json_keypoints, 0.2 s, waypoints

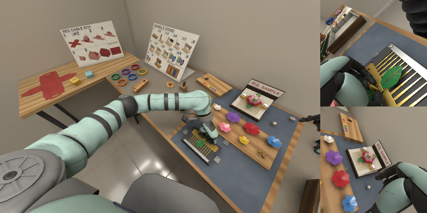R 421 -331 994, 0 0 -100, 100 0 0, 61, tips 13 -10 103, 13 89 104, 5 37 63. L 395 -84 819, -7 5 -100, 47 88 1, 7, tips 14 -24 91, 15 -50 92, 5 -38 54. Base. Camera 163 26 1315, 57 24 -79, 32 -94 -6
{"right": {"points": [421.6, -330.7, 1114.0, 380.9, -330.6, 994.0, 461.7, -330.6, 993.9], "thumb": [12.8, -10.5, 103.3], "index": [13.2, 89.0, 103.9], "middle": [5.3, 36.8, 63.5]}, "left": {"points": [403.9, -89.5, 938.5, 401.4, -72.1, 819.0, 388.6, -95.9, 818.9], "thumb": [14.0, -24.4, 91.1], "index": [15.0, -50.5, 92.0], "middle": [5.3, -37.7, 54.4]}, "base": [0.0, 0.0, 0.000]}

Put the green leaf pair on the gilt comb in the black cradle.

{"right": {"points": [421.4, -330.6, 1113.9, 385.0, -330.6, 994.0, 457.6, -330.6, 993.9], "thumb": [12.8, -2.5, 104.3], "index": [13.2, 81.0, 104.9], "middle": [5.4, 36.6, 63.0]}, "left": {"points": [403.9, -89.6, 938.4, 400.7, -73.4, 818.9, 389.3, -94.7, 818.8], "thumb": [14.4, -25.4, 90.6], "index": [15.0, -49.0, 91.5], "middle": [5.3, -37.8, 54.4]}}
